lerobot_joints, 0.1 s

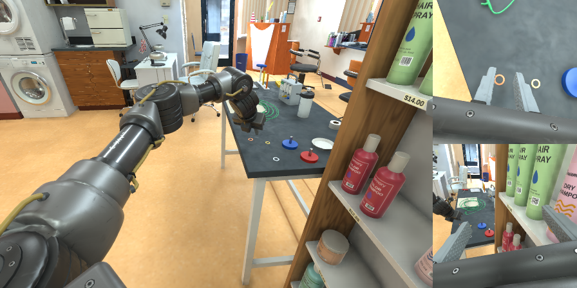R joints 143 24 -95 138 -71 -41 -9, 498 -51 360, 90 44 -7, 44 -85 28, 110. L joints 99 36 -93 58 -63 -16 -59, 783 416 45, 60 13 -79, 21 -98 0, 28. Torso joints 539. Camera 119 57 438, 66 54 -52, 64 -77 0
{"right_j1.pos": 143.1, "right_j2.pos": 23.9, "right_j3.pos": -94.5, "right_j4.pos": 137.6, "right_j5.pos": -70.8, "right_j6.pos": -41.4, "right_j7.pos": -9.1, "right_grip.pos": 100, "left_j1.pos": 98.5, "left_j2.pos": 35.8, "left_j3.pos": -93.2, "left_j4.pos": 57.6, "left_j5.pos": -63.2, "left_j6.pos": -15.8, "left_j7.pos": -59.4, "left_grip.pos": 26, "t1.pos": 539.4}

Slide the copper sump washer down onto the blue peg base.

{"right_j1.pos": 143.0, "right_j2.pos": 23.8, "right_j3.pos": -94.5, "right_j4.pos": 137.6, "right_j5.pos": -70.8, "right_j6.pos": -41.4, "right_j7.pos": -9.2, "right_grip.pos": 100, "left_j1.pos": 97.7, "left_j2.pos": 35.9, "left_j3.pos": -93.4, "left_j4.pos": 57.0, "left_j5.pos": -62.0, "left_j6.pos": -15.7, "left_j7.pos": -60.0, "left_grip.pos": 26, "t1.pos": 539.3}
